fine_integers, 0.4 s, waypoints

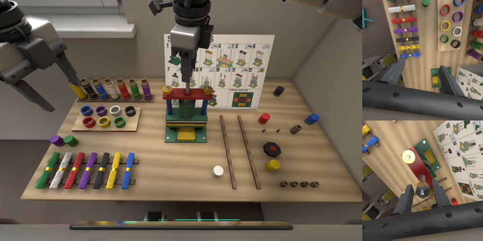R 441 -20 289, 0 0 -100, 95 -33 0, 39. L 344 259 309, -1 0 -100, 94 -33 -1, 70. Base. Head 0 55. Camera 112 0 535, 57 0 -82, 0 -100 0
44137,-1967,28917,25562,18215,-42,3881,34370,25880,30915,-25581,-18157,47,6988,0,0,0,9,9607

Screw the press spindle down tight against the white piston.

44133,-1958,28825,15123,27577,36,3881,34366,25879,30918,-25581,-18158,47,6988,-4,-1,0,4,9606
